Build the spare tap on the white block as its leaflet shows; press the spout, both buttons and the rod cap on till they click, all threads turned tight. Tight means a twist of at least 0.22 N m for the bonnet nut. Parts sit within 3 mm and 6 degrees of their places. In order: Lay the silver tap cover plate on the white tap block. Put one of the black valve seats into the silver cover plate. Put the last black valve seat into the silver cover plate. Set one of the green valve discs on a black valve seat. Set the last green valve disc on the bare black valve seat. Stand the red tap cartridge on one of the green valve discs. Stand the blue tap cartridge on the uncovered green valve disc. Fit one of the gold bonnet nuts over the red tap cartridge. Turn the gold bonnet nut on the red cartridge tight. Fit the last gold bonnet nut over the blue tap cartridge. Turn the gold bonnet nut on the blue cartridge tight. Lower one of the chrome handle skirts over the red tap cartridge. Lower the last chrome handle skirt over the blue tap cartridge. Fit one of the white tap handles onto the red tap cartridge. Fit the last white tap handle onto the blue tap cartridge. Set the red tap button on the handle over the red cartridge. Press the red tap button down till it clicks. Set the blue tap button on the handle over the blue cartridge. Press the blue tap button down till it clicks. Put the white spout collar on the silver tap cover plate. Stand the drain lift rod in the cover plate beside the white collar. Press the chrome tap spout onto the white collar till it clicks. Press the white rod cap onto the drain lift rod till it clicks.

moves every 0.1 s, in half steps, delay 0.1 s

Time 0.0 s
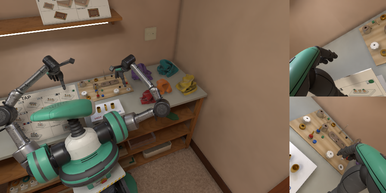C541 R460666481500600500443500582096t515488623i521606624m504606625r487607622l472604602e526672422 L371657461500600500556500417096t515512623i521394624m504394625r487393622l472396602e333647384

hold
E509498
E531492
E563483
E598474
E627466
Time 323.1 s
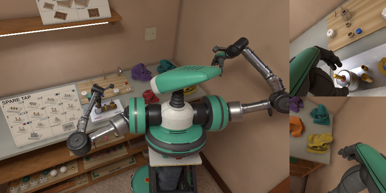C541 R609634467500600500495500600096t515488623i521606624m504606625r487607622l472604602e661632393 L418700465498600499561501420052t515487625i524421626m506420626r490459557l478460552e423671362

L491432531500502500500m501496500r500501504
L483460560r500500503
L474494586500502500500r500500502l501500502
L467516601500502500500r500500502
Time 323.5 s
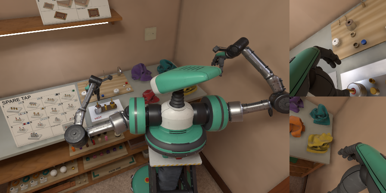C541 R609633467500600500495500600096t515488623i521606624m504606625r487607622l472604602e661632393 L415691476498600499560500420059t515491625i524417626m506416626r490460562l478461556e417667375

L467520604r500500502l501500502
L468522602501502498500r500500502l500500502
L470522601r500500502
L468524599502502501500r500500502
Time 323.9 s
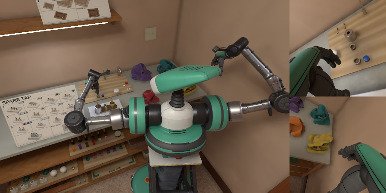C541 R609634467500600500495500600096t515488623i521606624m504606625r487607622l472604602e661632393 L408695496500600499558499419060t515491625i524417626m506416626r490460564l479461559e413664393

L467526601l500500501
L467530601502502501500
L468532599e508494590
L469534598503502502500e515492588
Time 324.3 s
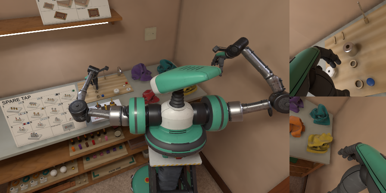C541 R609634467500600500495500600096t515488623i521606624m504606625r487607622l472604602e661632393 L402701517500600498557498418060t515491625i524417626m506416626r490460566l478461560e414663412

L468530597503502502500
L471530586
L474526576
L479522560504502501500
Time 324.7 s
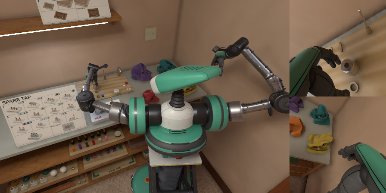C541 R609634467500600500495500600096t515488623i521606624m504606625r487607622l472604602e661632393 L397707535500600499556499417060t515491625i524417626m506416626r490460566l478461560e419662430

L484520543
L489518524502500501500
L494514511
L498508503
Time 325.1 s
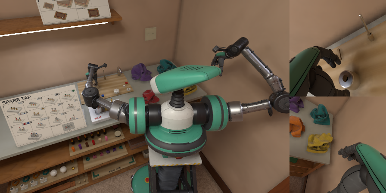C541 R609634467500600500495500600096t515488623i521606624m504606625r487607622l472604602e661632393 L395711541500600500556500417060t515491625i524417626m506416626r490460566l478461560e422664436

hold
hold
hold
L502504497
L504512495
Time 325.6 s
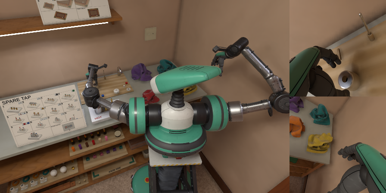C541 R609634467500600500495500600096t515488623i521606624m504606625r487607622l472604602e661632393 L395711541500600500556500417060t515491625i524417626m506416626r490460566l478461560e422664436

L504522495
L502528497
L501530498
L500524500
